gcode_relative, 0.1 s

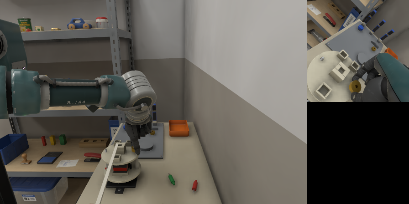R 467 -305 104, 1 -1 -100, 18 98 0, 9, tips 9 29 124, 21 61 126, 7 44 70, -10 41 61, -22 41 56. Base. Camera 389 -793 397, 26 92 -30, 96 -29 -4

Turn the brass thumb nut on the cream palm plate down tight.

G91 G1 X0.3 Y0.0 Z-0.1 A0.0 B0.0 C0.0 S0.0
